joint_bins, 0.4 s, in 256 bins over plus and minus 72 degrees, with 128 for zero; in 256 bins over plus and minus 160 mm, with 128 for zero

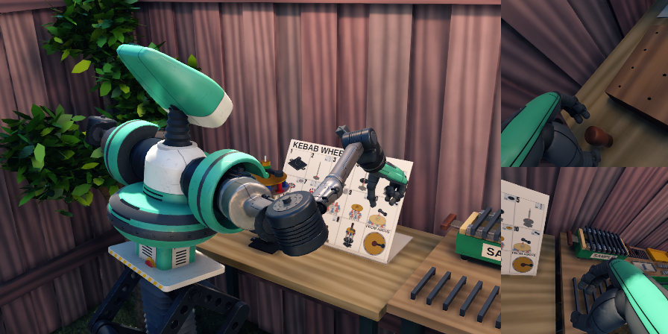R joints 78 114 -52 132 -90 66 -132, 390 -392 302, 5 16 -99, 94 -34 -1, 34, tips 15 22 124, 24 71 126, 6 71 126, -10 40 66, -22 39 59. L joints 118 87 -128 87 100 -36 -13, 508 514 84, 0 0 -100, -99 13 0, 50, tips 15 -14 125, 24 -79 126, 7 -79 125, -9 -40 66, -21 -39 59. Torso joints 226. Base. Camera -680 -1113 888, 62 70 -36, 74 -67 -5

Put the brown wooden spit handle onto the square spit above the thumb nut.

128 128 128 128 128 128 128 89 128 128 128 128 128 128 128 128 128 128 128 128 128 128 128 122 125 126 125 132 135 125 97 128 121 128 128 134 128 128 133 128 128 128 128 128 128 128 128 128 128 128
